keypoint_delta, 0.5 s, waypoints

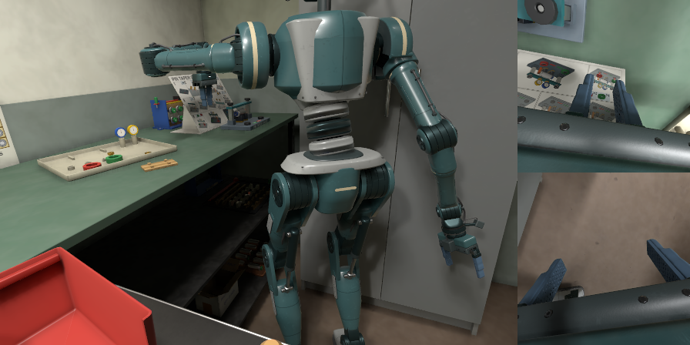R 662 687 856, 26 94 -23, 23 -29 -93, 110. L -228 148 1314, 0 100 0, -45 0 -89, 27. Base. Camera 1181, -2 34 94, 100 5 0

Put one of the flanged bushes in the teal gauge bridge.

R500500500 L379524356518500494485501503 B500500500
